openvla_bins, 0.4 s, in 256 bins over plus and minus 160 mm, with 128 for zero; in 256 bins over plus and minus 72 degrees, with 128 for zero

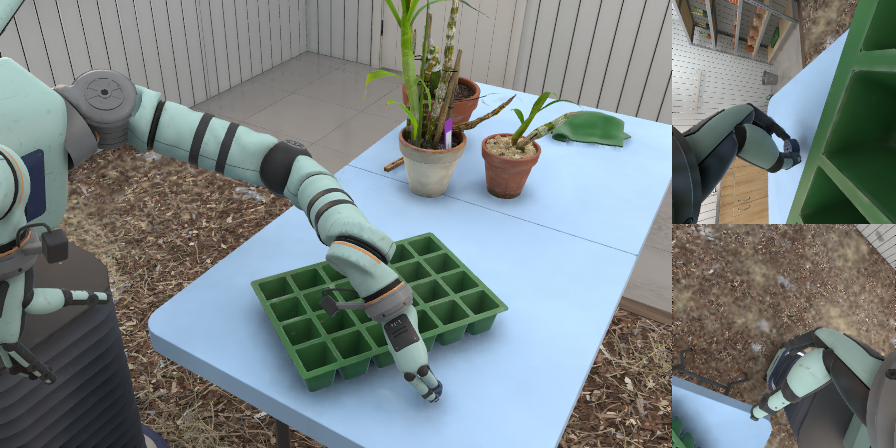R -280 120 683, 48 40 78, -58 82 -6, 81, tips 13 -11 103, 18 89 104, 3 89 105. L 123 215 853, 46 67 58, -22 -55 81, 10, tips 12 -24 105, 13 -56 105, 5 -37 56. Camera 683, 0 -83 -56

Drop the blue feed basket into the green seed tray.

128 128 128 128 128 128 255 128 128 128 128 128 128 128 128 128 128 118 121 128 128 128 0 128 128 128 128 128 128 128 128 127
